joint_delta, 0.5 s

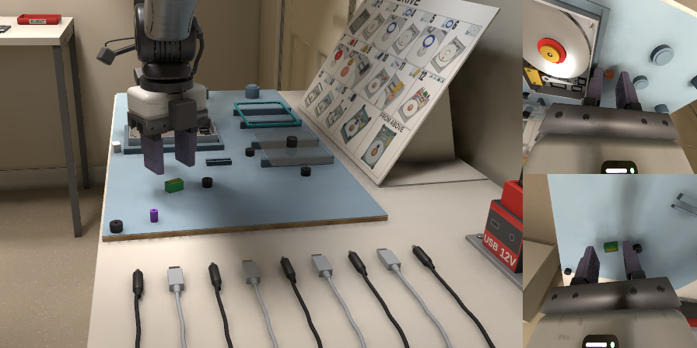R joints 9 34 -107 98 -1 -63 -27, 12 -149 55, 0 0 -100, 75 66 0, 39. L joints -11 32 -89 95 -12 -63 -66, -47 129 54, 0 0 -100, -33 94 0, 24. Torso joints 672. Base. Camera 144 -859 347, 0 92 -40, 100 2 3

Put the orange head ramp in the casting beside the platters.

R495484503459500525501495 L503488501460501527503500 B500500500
